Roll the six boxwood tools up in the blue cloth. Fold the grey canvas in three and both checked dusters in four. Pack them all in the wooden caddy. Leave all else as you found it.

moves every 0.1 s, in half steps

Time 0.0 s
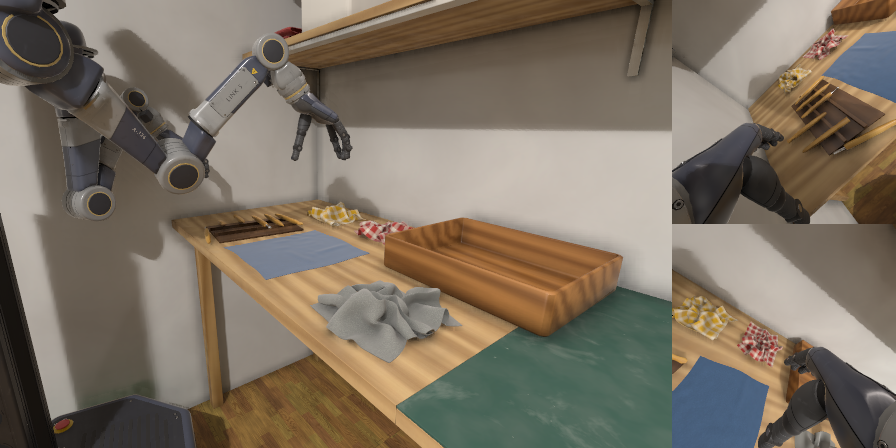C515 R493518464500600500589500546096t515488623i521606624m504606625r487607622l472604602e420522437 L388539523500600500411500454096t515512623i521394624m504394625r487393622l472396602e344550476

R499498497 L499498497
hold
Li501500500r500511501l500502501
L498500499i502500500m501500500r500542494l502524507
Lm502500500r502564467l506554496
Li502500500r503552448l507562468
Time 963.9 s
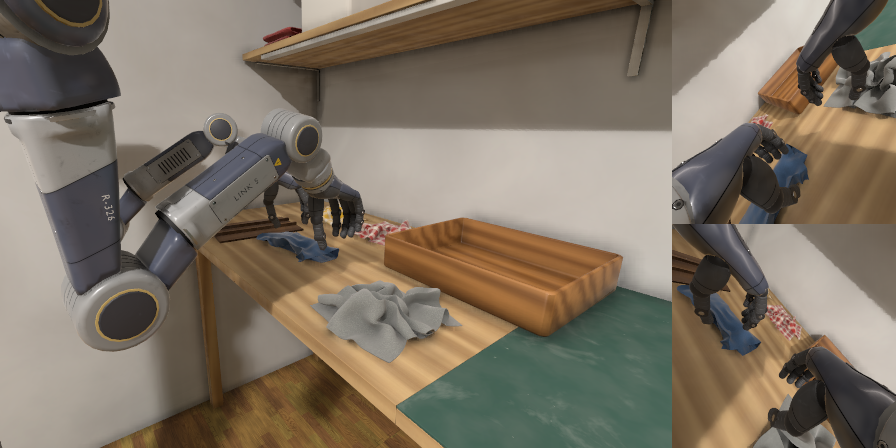C515 R503553412506599511548488587045t514517624i521577625m504577625r488577621l473579610e441549343 L480553441511599502403512480046t514484624i521423625m504422625r487422622l472420609e388550420

B488434500
B488435500
B489438500
B489442500
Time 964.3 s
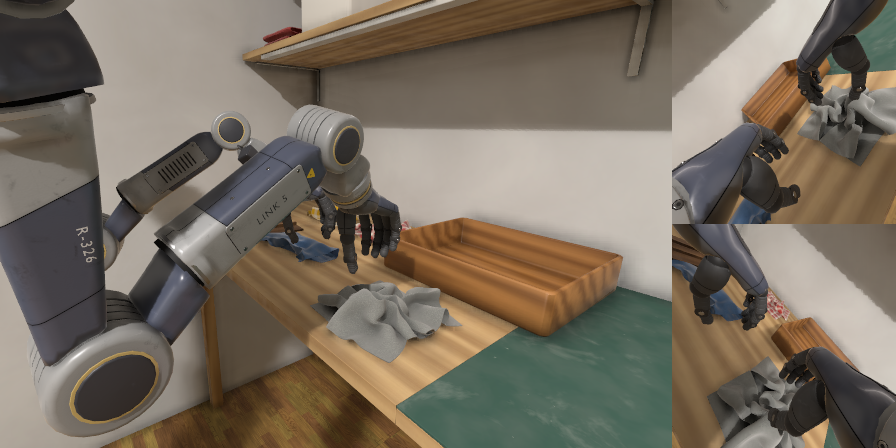C515 R514553389506599511548488587045t514517624i521577625m504577625r488577621l473579610e454549317 L491553418511599503403512480046t514484624i521423625m504422625r487422622l472420609e400550393

B490447501
B491454501
B493462500
B495471499
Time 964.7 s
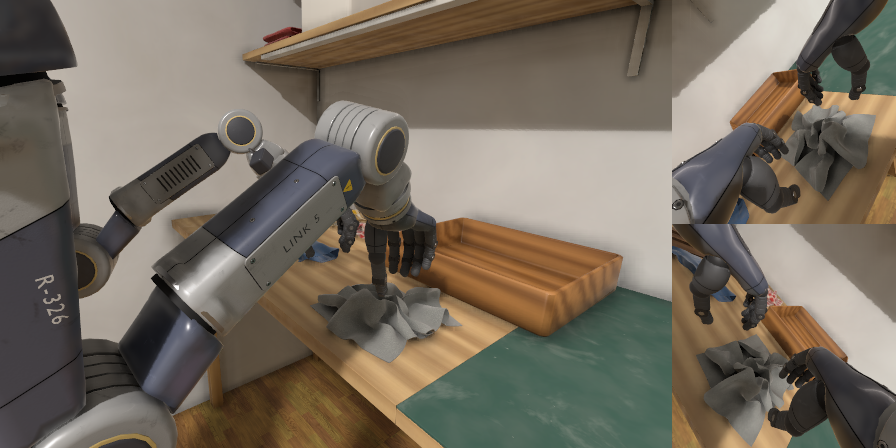C515 R524553368506599511548487587045t514517624i521577625m504577625r488577621l473579610e463549298 L501553397511599503403512480046t514484624i521423625m504422625r487422622l472420609e409550374

L496500503 B497481500
B498491500
hold
hold
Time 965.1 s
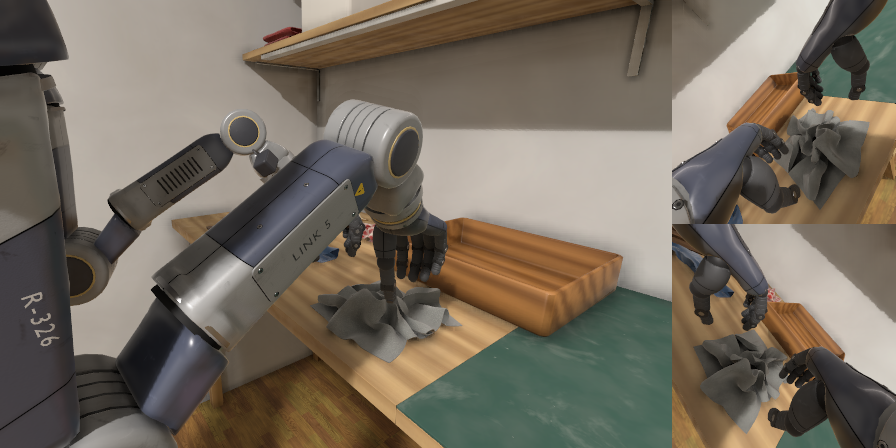C515 R525553365506599511548488587045t514517624i521577625m504577625r488577621l473579610e466549293 L502553395511599502403512480046t514484624i521423625m504422625r487422622l472420609e412550369

hold
hold
R500518496 L499516497
R498538495 L496536498
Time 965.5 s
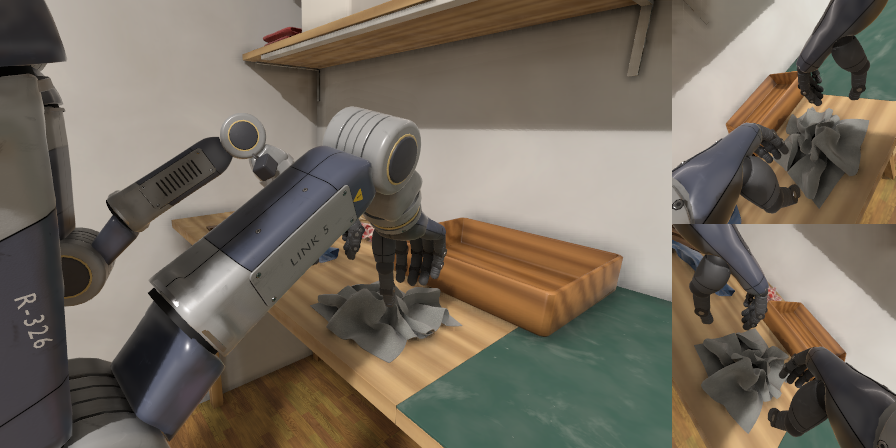C515 R525556365506599511548488587045t514517624i521577625m504577625r488577621l473579610e465549292 L502555395511599502403511480046t514484624i521423625m504422625r487422622l472420609e411550369

R496550494 L493550501
R496554494 L493554501
R496552494 L494552499
R497544496500500500500 L496544500
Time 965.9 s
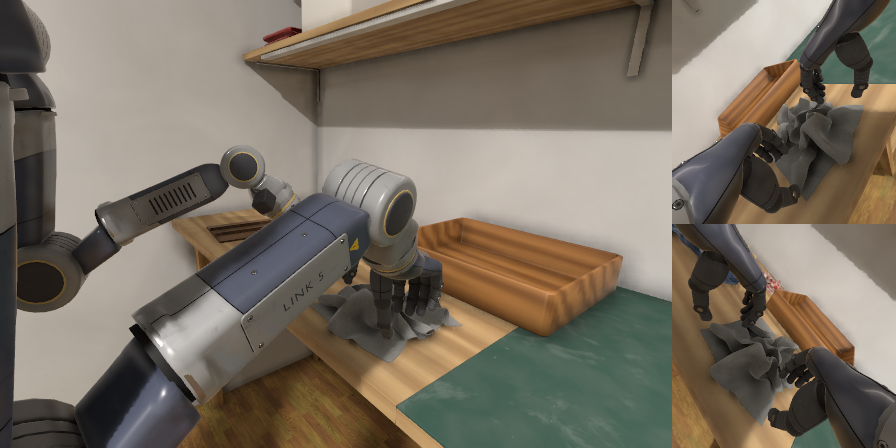C515 R525566364506599511548488587045t514517624i521577625m504577625r488577621l473579610e463550284 L501566395511599502403511480046t514484624i521423625m504422625r487422622l472420609e404550366

R500532500 L500534500500502500500
R502524501 L502526501
R501520503 L503520499
R500518504 L504516500
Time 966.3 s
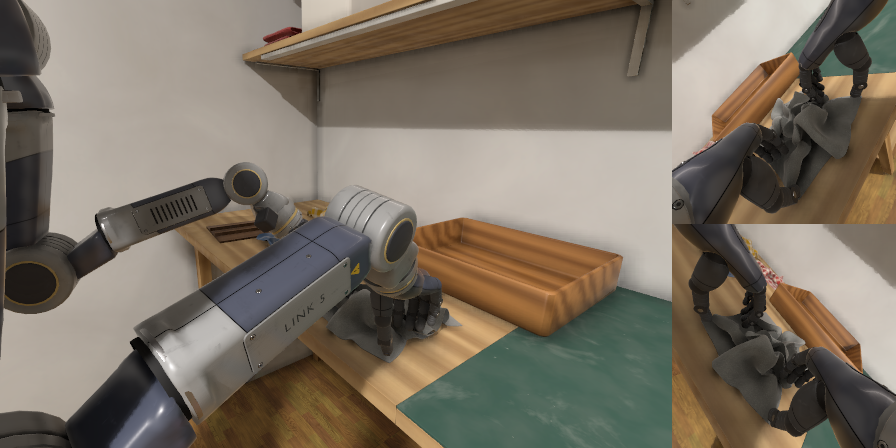C515 R525573365506599511548488587045t514517624i521577625m504577625r488577621l473579610e462550282 L502573395511599502402511481046t514484624i521423625m504422625r487422622l472420609e402550365

R500512504 L504512500
R501508503 L504508500
R501504503
Rt501500500
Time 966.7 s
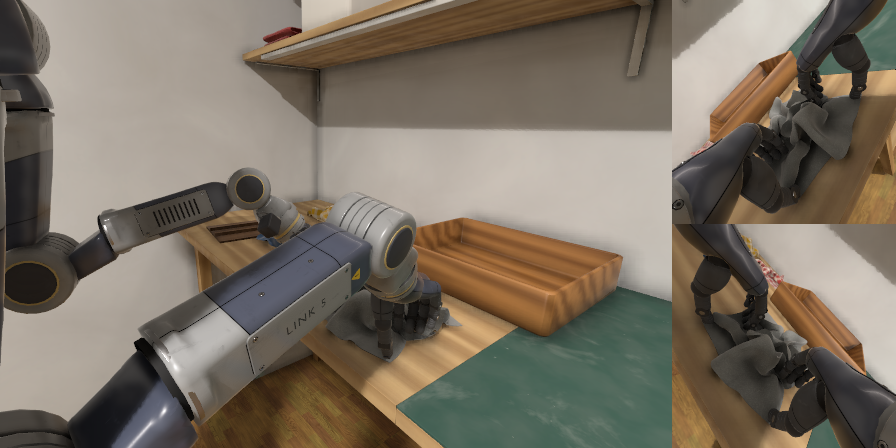C515 R526574365506599511548488587046t514516624i521577625m504577625r488577621l473579610e462550282 L503574395511599502402511481047t514484624i521423625m504422625r487422622l472420609e403550365

L498500499
Rt501501500 Lt501501500
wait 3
L498502499t501501501
hold
Rt501502501
hold
hold
R498504495t502498500i500503500m500503500r500503500l500503500 L496504500t501504500i500497500m500497500r500497500l500497500
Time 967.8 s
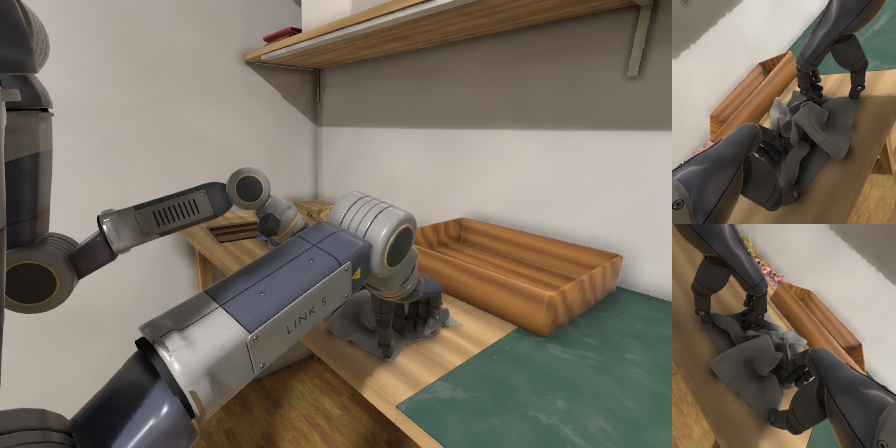C515 R526574365506599510548488587045t515517625i521577625m504577625r488577621l473579610e463550282 L503574395511599502402511481046t515484625i521423625m504422625r487422622l472420609e403550365

R496504494497500501500t502497500i500504500m500504500r500504500l500504500 L494504499499500502500t501506500i500496500m500496500r500496500l500496500
R497504492t502494500i500505500m500505500r500505500l500505500 L491504500t500509500i500495500m500495500r500495500l501497500
R496504494t501493500i500502500m500502500r500502500l500502500 L491502500i500497500m500497500r500498500l500498500
R495504491499500502500t500489499i500504500m500504500r500504500l500504500 L490504502501500503500t500511499i500496500m500496500r500496500l500496500
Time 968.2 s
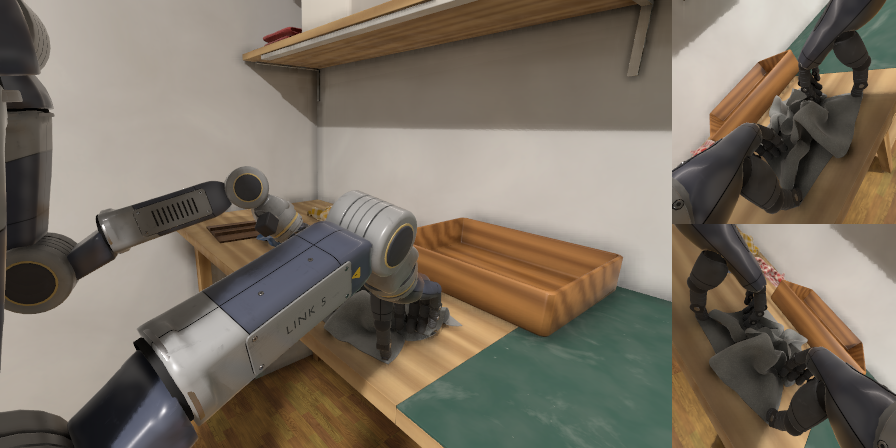C515 R525574364505599509548489587051t516516625i521581625m504582625r488582621l472585610e462550282 L501574395510599502402510481056t515489625i521418625m504417625r487417622l472416609e402550365

R495504491i500502500m500502500r500502500l500502500 L490504502t500509499l500496500
R498504490497500501500t500487499i500505500m500505500r500505500l500504500 L491504500499500502500t500511499i500495500m500495500r500495500l501497500
R497502492t499490500r500503500 L489502499t500509499i500496500m500496500r500496500
R497502492t499488500i500506500m500506500r500506500l500505499 L489502499t500509499i500495500m500495500r500495500l501498500
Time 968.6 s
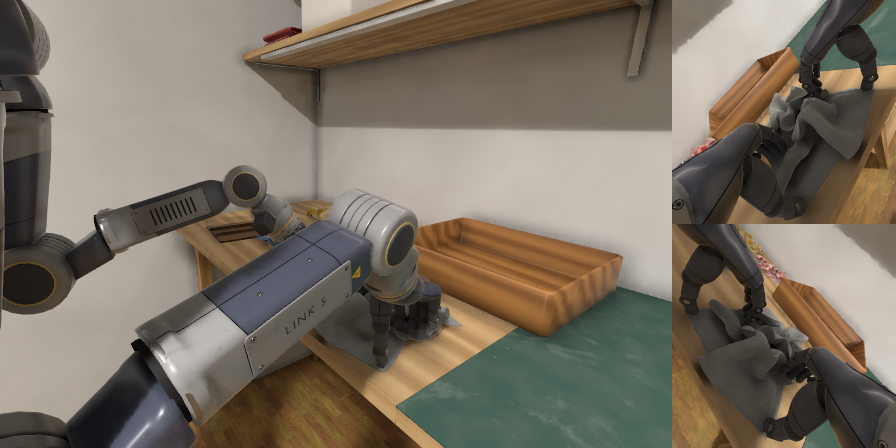C515 R525574363504600508548491587068t516503624i521586625m504586625r488587621l472589609e462550282 L499574396508600502402509481072t515500623i521412625m504412625r487412622l473411609e402550365

R495502491t499491500 L491502500t500508499i500495500m500495500r500495500l500496499
R495502491499500502500t500491499i500505500m500505500r500506500l500504498 L491502500499500502500t500507500i500495500m500495500r500495500l499495498
R497502492t500492499i500505500m500505500r500505500l500505498 L491502500t500506500i500495500m500495500r500495500l499495498
R497502492i500505500m500505500r500505500 L492500503t501504500i500496500m500496500r500496500l500495498
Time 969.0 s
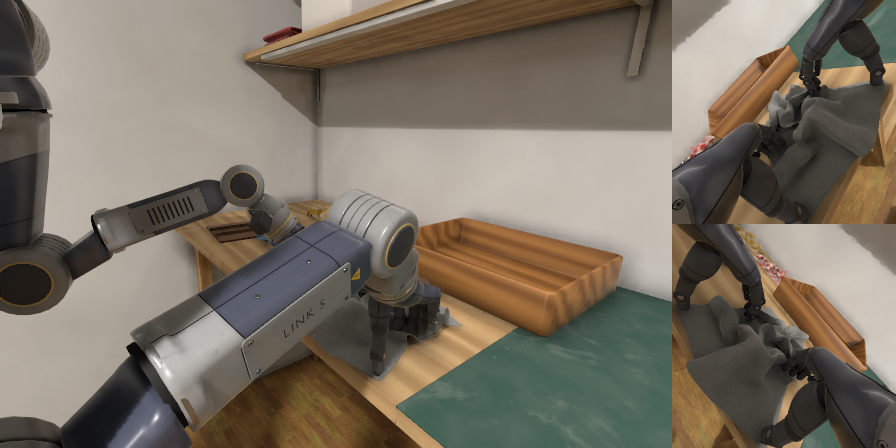C515 R524574362503600507548492587084t515493623i521593625m504593625r487593622l473593608e462550281 L498575396507600501402507481086t515507623i521406625m504406625r487405622l473408608e401550364

R497500492498500499500t500495500i500505500m500505500r500505500l499506497 L490500502502500501500t501504500i500495500m500495500r500495500l499493497
R497500492i500504500m500504500r500504500 L491500500
R496500494t500499500l500503499 L492500498t500501500
Rt500502500 Lt500498501l500498499
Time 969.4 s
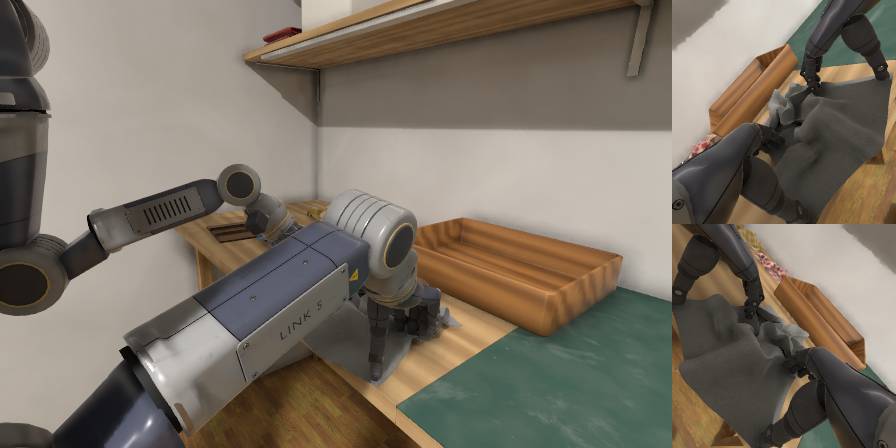C515 R524574360504600506548493587092t515490623i521597625m503597625r487598622l473596607e462550280 L496575396507600502402507481093t516510623i521402625m504402625r487401622l472403606e400550364

Rt500502501i500499500m501499500r500498500l500501499 L497500501t499497501
Rt500509502i499496500m501497500r500493500l500495502 Lt499497501
Rt500511502i499495500 Lt499497500
Rt500511502i500496501m500497500 Lt499495501i500503500m500501500r500506500l500504502
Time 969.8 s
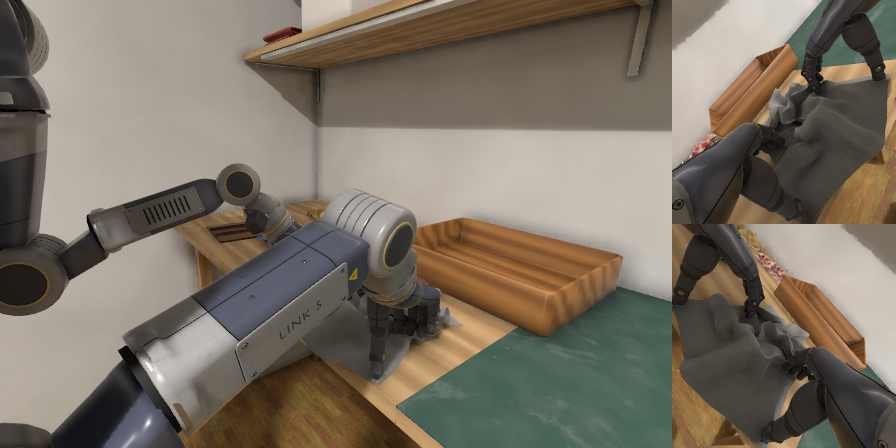C515 R524574360503600506548493587082t515497625i521593625m504595625r487592622l473593608e462550280 L496575396507600502402507481091t515508624i521402625m504402625r487401622l472402606e400550364

Rr500497500l500498501 Lt500491502i500505501m500502500
Rt500503500i500499500 Li500505501m500503500r500506500l500504502
Rt500501500 Lt500499500i500497500m500499500r500495500l500496498
Rt500500499i500501499 Lt500501499
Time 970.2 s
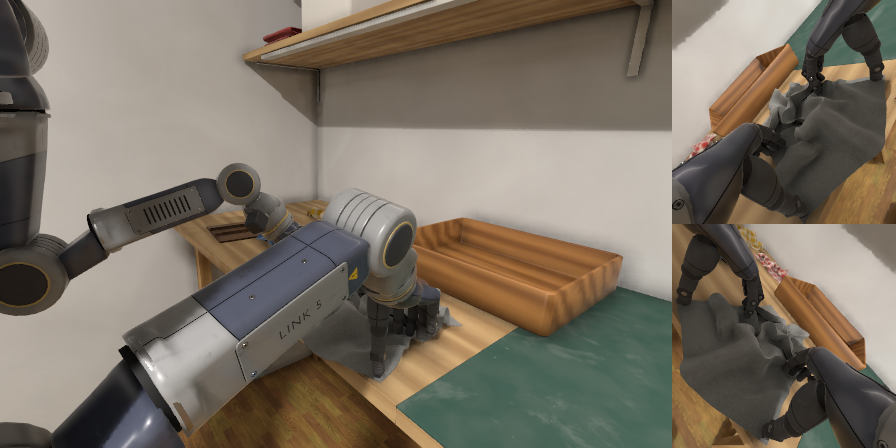C515 R524574360503600506548493587079t515499625i521591626m504593625r488589622l473591608e462550280 L496574396507600502402507481085t515504625i521404626m504403625r487404622l472405607e400550364

R499502497l500499500 L499502497
R497500492505500498500t500499500i500503500m500501500r500502500l500501500 L494498495502500492500t500501499
R495496488510500494500m500502500r500504500l500504498 L488494492503500486500t500498500i500502500m500502500r500502500
R493494488512500493500t500499500i500503500r500506500l500506498 L486490493503500479500t501492501i500504500r500506500l500505502
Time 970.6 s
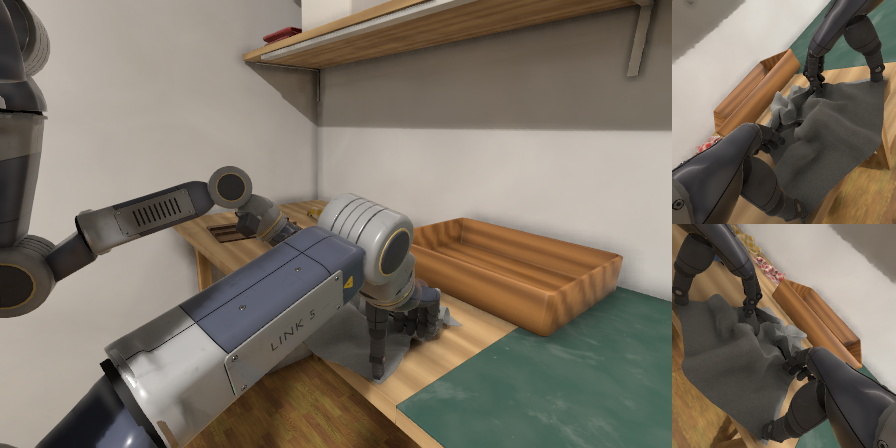C515 R523574359506599510548488587081t515498625i521595626m504595625r487592622l473593608e461550276 L495574396513599503403514481086t514503624i521403626m504403625r487402622l472402605e397550362

R495496488514500494500t500502500i500498500m500499500r500502500l500502499 L487490496505500476500t501485502i500508501m500505500r500507500
R495496491512500493500i500498500r500496500l500497502 L488492497505500476500t501497500i500502500m500503500r500502500l500498499
R495498491510500494500i500497500m500497500r500497500l499500500 L488494497505500476500t500497500i500502500m500501500r500504500l500502501
R495500493508500497500t500503500i500496500m500496500r500497500l500498501 L487496498503500479500t500491500i500505500m500503500l500504502
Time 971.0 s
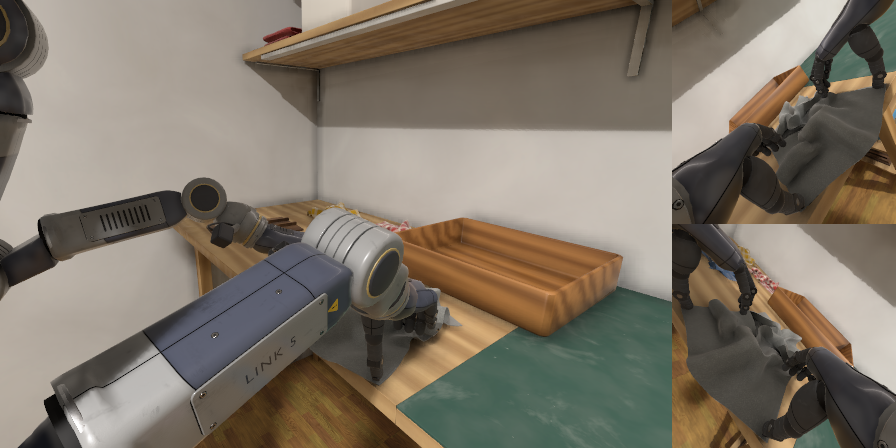C515 R523573357510598518547479586076t515501625i521592625m504593625r488591622l473593608e459549269 L493572395531595506407531482073t515495625i521408626m504406625r487408622l472404607e387548356

R495502493505500498500i500495500m500495500r500497500l500496501 L487498498503500486500t500499499i500503499m500505500r500504500l500508503
R495502493504500497500t500502499i500495500m500495500l500497501 L490500497501500489500t500500499i500503499r500504500l500505502
R495502491504500497500t500502499i500495500m500495500r500495500l500495501 L490500497502500492500t500500499i500503500m500505500r500505500l500505501
R494504490505500498500t500503500i500495500m500495500r500496500 L490500497502500492500i500505500m500505500
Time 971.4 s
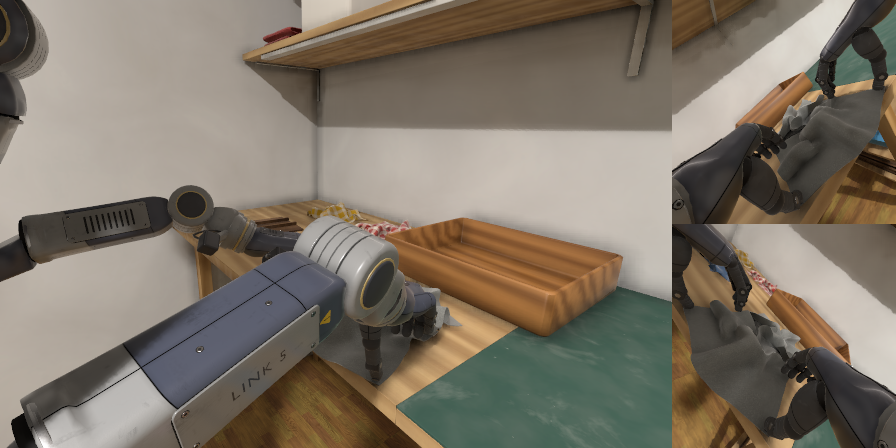C515 R522573356511597521547476585065t515506624i521586625m504586625r488587622l473588609e458549265 L491572395538592507409538483063t515490624i521413625m504412625r487414622l472412609e382546352

R493502492506500496500t500505500i500495500m500495500r500495500l500495500 L490500497503500490500t500496500i500506500m500505500r500505500l500504500
R495504493t500505500i500496500m500495500r500496500 L490500497503500490500i500505500m500505500r500504500l500503500
R496504494503500499500t500504500i500495500m500495500r500495500l500496500 L490502497503500490500t500496500i500505500m500505500r500505500l500504500
R496504494t500504500i500495500m500495500r500495500l500496500 L492502498502500492500t500497500i500505500m500505500r500505500l500504500
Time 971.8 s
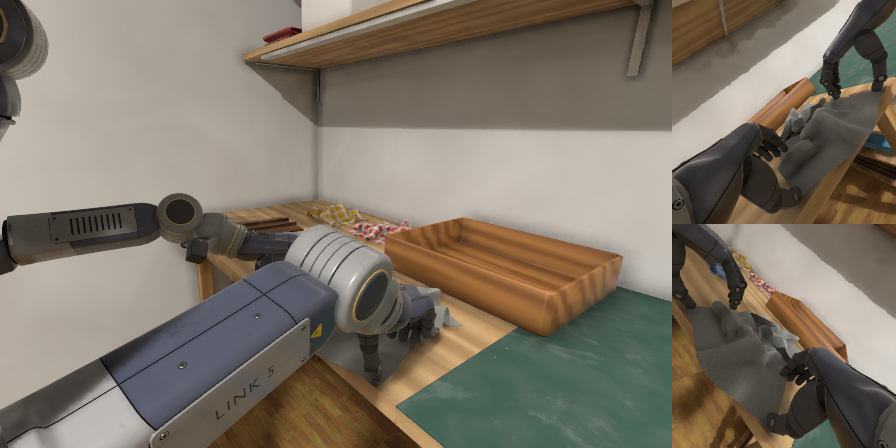C515 R521573355512597523547474584055t514511624i521581625m504581625r488582622l473583609e457548261 L490572394544590509412544483053t515486624i521419625m504418625r487418622l472416609e377545351

R496504494t501505500i500495500m500495500r500495500l500495500 L492502498t500496500i500505500m500505500r500505500l500504500
R496506494497500501500i500495500m500495500r500495500l500496500 L494504499500500500500t500497500i500505500m500505500r500505500l500504500
R495506496495500502500t500504500i500495500m500495500r500495500l500495500 L495504497498500504500t500497500i500505500m500505500r500505500l500504500
R497506496494500504500t500504500i500495500m500495500r500495500l500495500 L497504496497500510500t500497500i500505500m500505500r500505500l500504500
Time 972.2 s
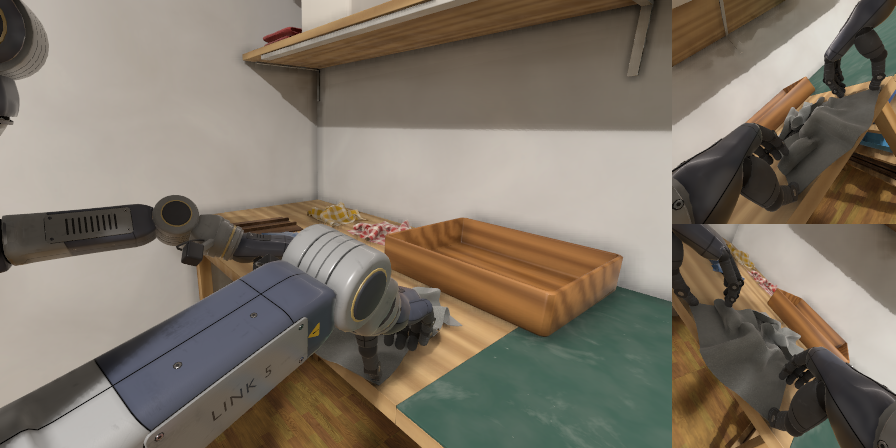C515 R520573353512597521547476585043t515517624i521575625m504575625r488576622l473578609e457548261 L488572394544589509412545483041t515480624i521425625m504424625r487424622l472422609e376544350

R497506496494500504500i500495500m500495500r500495500 L498504499498500513500t500497500i500505500m500505500r500505500l500504500
R497506496491500505500t501503501l500497500 L497504501497500516500m500505500l500504500
R499506497490500506500t500503501r500497500l500497500 L501504498496500518500t500498501i500503500r500503500l500504500
R500506500488500507500t500503501i500499500 L503504499496500522500t500493499i500504499m500502499r500505500l500506500
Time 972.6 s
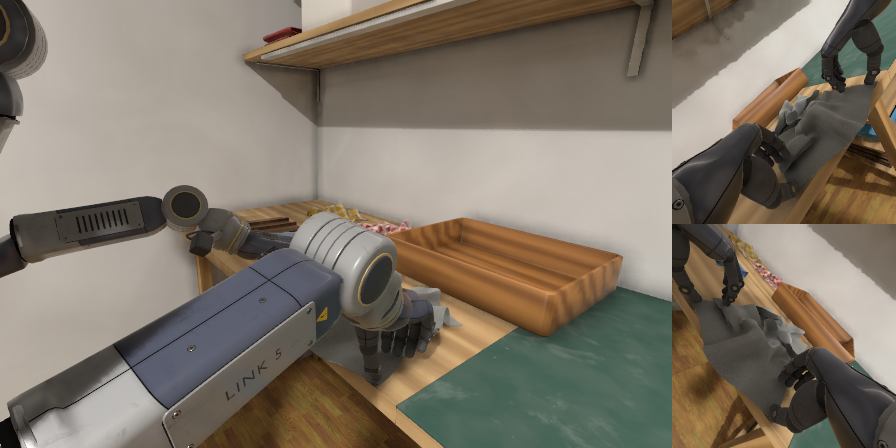C515 R520574352507599513548485586032t515523624i521570625m504570625r488570622l473572609e458549264 L488573394531595506407532482031t515476624i521430625m504430625r487430622l472427609e380546351

R499506502486500506500t501502500i500497500m500498500r500493500l500493500 L504506502494500526500t502482496i500510498m500505499r500506500l500506500
R501506503488500507500t501500500i500499500m499500500r500499500l500499500 L506506501493500528500t502480494i500512497m500506498r500505500l500506500
R502504501490500506500t501501500r500501500l500501500 L506504501495500529500t501489497i500507499m500505499r500504500
R500504500491500505500 L504502500496500527500t499514504i500492502m500497501r500495500l500496500
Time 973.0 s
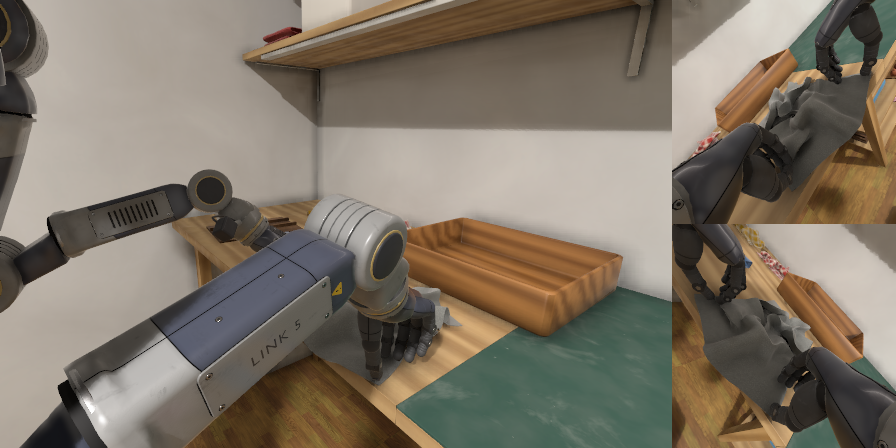C515 R520575353502600504549495587030t515524624i521569625m504570625r488569622l473571609e460550271 L488575394510599502402510481005t517458620i521441623m504436624r487436622l472434610e390549357

R498504499494500504500 L502502501496500522500t498518505
L500500500497500514500
Lt499508501
hold
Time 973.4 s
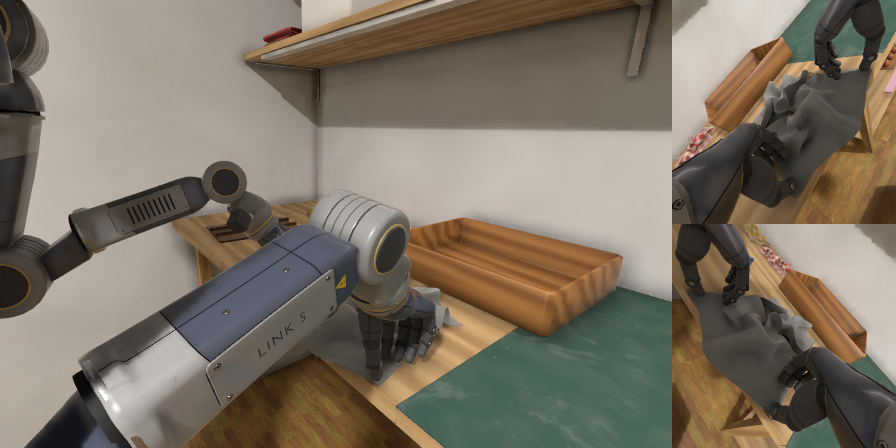C515 R520575352501600502549498587030t515525624i521569625m503570625r488569622l473572609e460550273 L488575394501600500402501481027t515474624i521432625m504431625r487430622l472429609e396550361

R498500499 L498500499t500504500
Lt500504501i500498500
Rt500499500
hold
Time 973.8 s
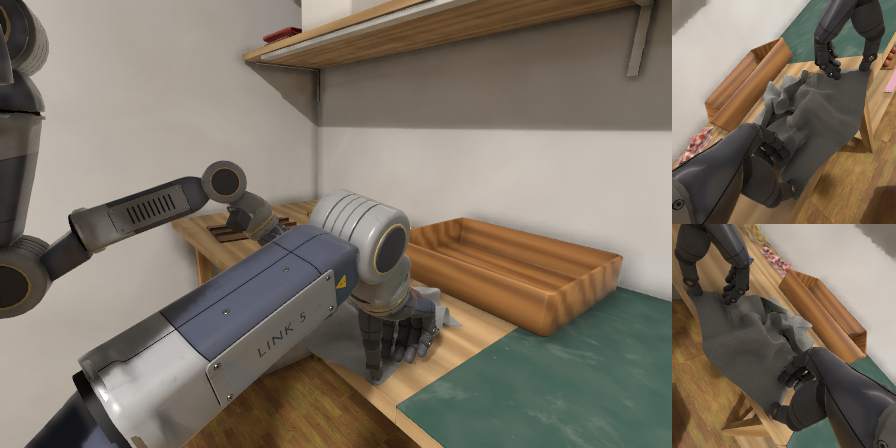C515 R520575352501600502549498587030t515525624i521569625m503570625r488570622l473572609e460550273 L488575394501600500402501481031t515476624i521430625m504431625r487430622l472429609e396550361

hold
Rt501499500 Li500501500
Lt501502500
Rt500504500i500495500m501495500r500495500l500495500 Lt500495500i500504500m500505500r500506500l501505500
R496502498501500498500 L494502499502500496500t500494500i500504500
R495504496t500504500i500494500m500495500r500495500l500495500 L492502498i500504500m500505500r500506500l500505500
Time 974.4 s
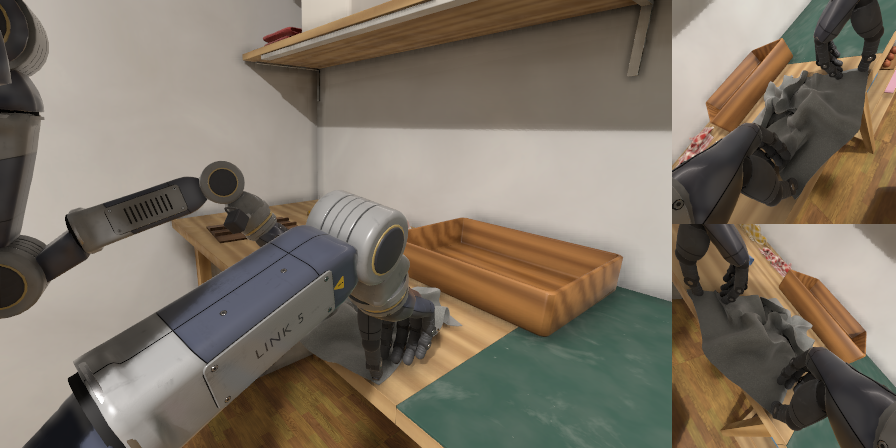C515 R520575352501600503549497587023t515527624i521565626m504566625r488565622l473567609e460550273 L487575394502600501402502481024t515473625i521434625m504435625r487435622l473433610e395550361

R495504496t500504500i500494500m500495500r500495500l500495500 L492504498t500494500i500505500m500505500r500506500l500505500
R497504496t500504500i500494500m500495500r500495500l500495500 L494504499t500494500m500505500r500506500l500506500
R495504496i500494500m500495500r500495500l500495500 L493504501i500505500m500505500r500506500l500506500
R496504494t501504500i500494500m500495500r500495500l500495500 L493504501t500494500i500505500m500505500r500506500l500506500
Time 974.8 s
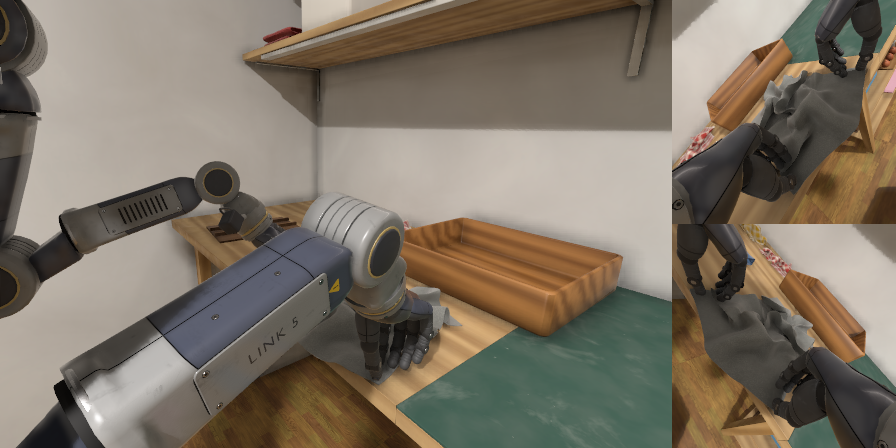C515 R519575351501600503549497587012t514532624i521558626m504560625r488560622l473562609e460550271 L486575394502600501402503481014t515468625i521439625m504441625r487442622l472439610e394550360

R496504494t501504500i500494500m500495500r500495500l500495500 L494504499t500494499i500505500m500505500r500506500l500506500
R496504494i500493500m500495500r500495500l500495500 L494504499t500494500i500505500m500505500r500506499l500506500
R496504494t501503500i500493499m500495500r500494500l500495500 L492504498t500493500i500505500m500506500r500506499l500506500
R496504494t500504500i500493498m500494499r500494500l500495500 L492504498i500505500m500506500r500506500l500506500
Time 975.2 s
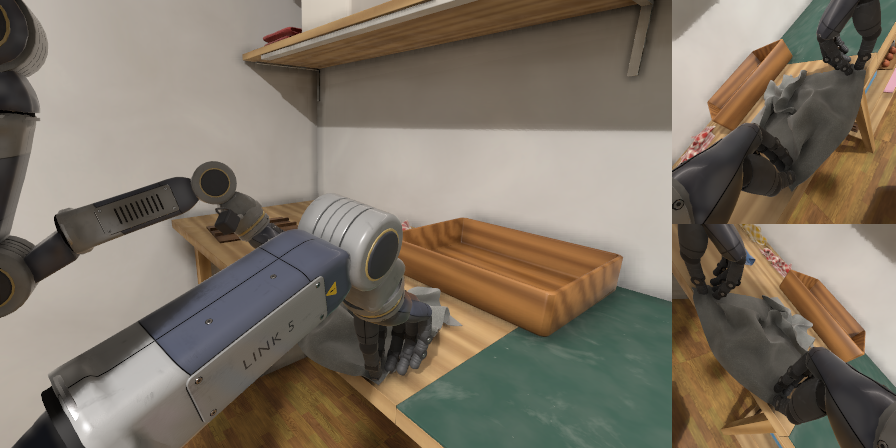C515 R518575350502600503549497587001t515536624i521550626m504554625r488553622l473555609e459550270 L485575394503600501402503481004t515464625i521444626m504445627r487449621l472447610e392550359

R496504494m500495500r500494500l500495500 L494504499t500492499i500506500m500507499r500505500l500505499
Rt500504500m500495500r500495500l500494500 L494504499t500495499i500507499m500503498
Rt500504500m500495500 Li500508498
Rt500504500 Lt500490497i500505498m501505498
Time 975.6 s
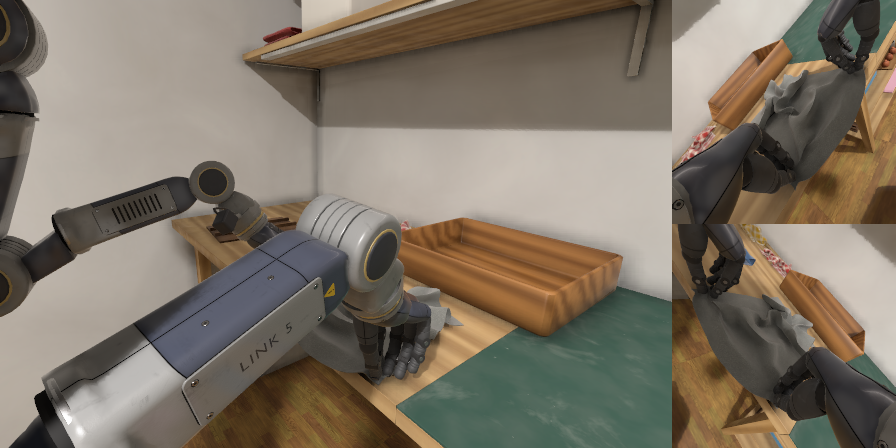C515 R518575350502600503549496587000t515538625i521548625m504549626r488547622l472549610e459549269 L485575394503600501402503481002t515464626i522448626m503446626r487453621l472451609e392549359

Rt500505500m500497500 Lt502479492i499510496m501508497
Rt500506500 Lt503469487i498515494m501511496
Rt500507499i500501500 Lt503467484i498517492m501511494
Rt500508499 Lt503467485
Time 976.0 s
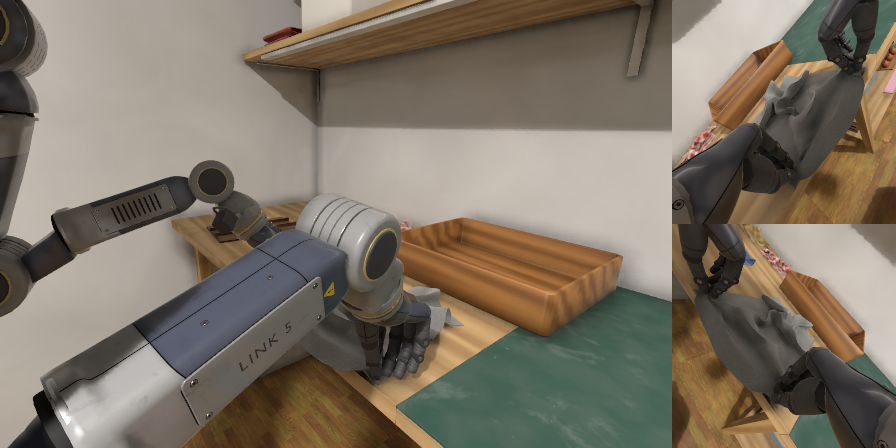C515 R518575350502600503549496587000t514541625i521551625m504548626r488547622l473549609e459549269 L485574394503600501402503481000t515462625i519447626m503448626r487453621l472451609e392549359

Rt501512496i499495499m500496498
Rt503521491i499488496m501493496 Lm501511495
Rt504529485i498483493m501491495
hold
